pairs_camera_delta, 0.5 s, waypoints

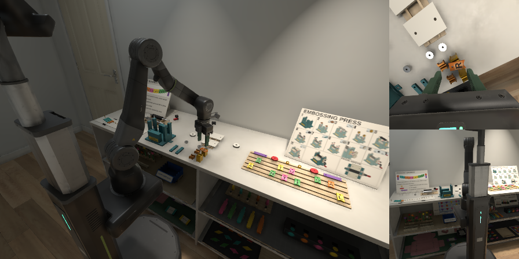R 48 69 1012, -1 87 49, 56 41 -72, 58. Base. Camera 654, 1 -87 -49

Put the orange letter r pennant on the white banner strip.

position x=+7 y=+13 z=-3 rotation rx=-0.4 ry=-6.8 rz=-3.7 | base forward=+0 left=+0 turn_left=+0.0
